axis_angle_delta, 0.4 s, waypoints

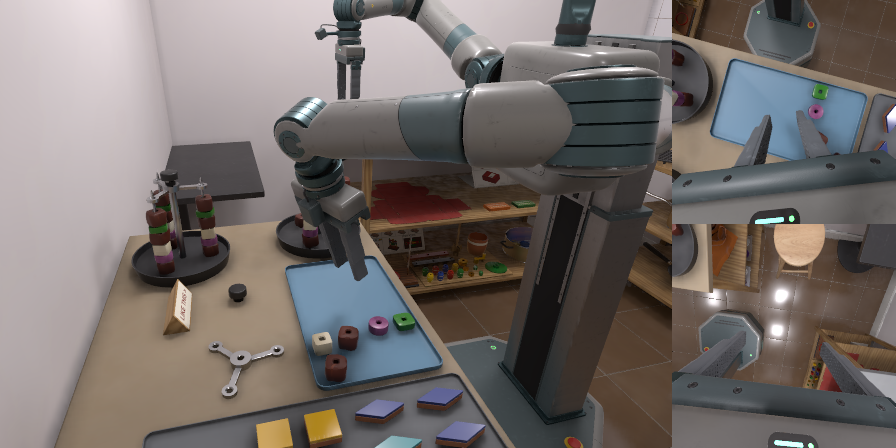R 408 -444 237, 0 0 -100, 0 -100 0, 128. L 590 222 101, -29 -13 -95, -40 92 0, 43. Base. Camera 775 837 496, -23 -87 -44, -97 25 1

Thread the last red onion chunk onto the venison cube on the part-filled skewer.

right position: 0.0 0.0 0.0
left position: -3.4 6.1 -4.4; rotation: 0.31 0.91 -0.26 0.3
base: 0.0 0.0 0.0
